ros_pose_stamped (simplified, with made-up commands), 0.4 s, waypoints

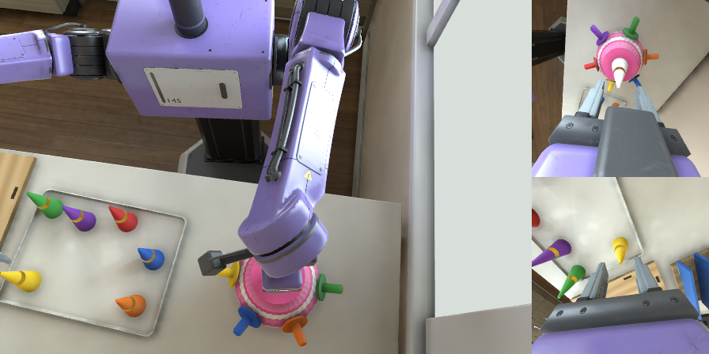R 543 -354 142, 0 0 -100, 91 -42 0, 47. L 533 197 302, -1 0 -100, 100 9 -1, 56. Base. Camera 642 190 927, -38 -3 -93, -5 100 -1
right_pose: {position: {x: 0.5430, y: -0.3545, z: 0.1421}, orientation: {x: 0.842, y: 0.539, z: 0.002, w: 0.001}}
right_gripper: {position: 0.0473}
left_pose: {position: {x: 0.5335, y: 0.1971, z: 0.3025}, orientation: {x: -0.676, y: -0.737, z: 0.003, w: 0.002}}
left_gripper: {position: 0.0560}
base: {forward: 0.0000, left: 0.0000, turn_left: 0.000}

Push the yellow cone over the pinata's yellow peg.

right_pose: {position: {x: 0.5442, y: -0.3543, z: 0.1139}, orientation: {x: 0.842, y: 0.539, z: -0.002, w: -0.001}}
right_gripper: {position: 0.0433}
left_pose: {position: {x: 0.5304, y: 0.1979, z: 0.2743}, orientation: {x: -0.676, y: -0.737, z: -0.003, w: 0.002}}
base: {forward: -0.0001, left: 0.0000, turn_left: 0.000}
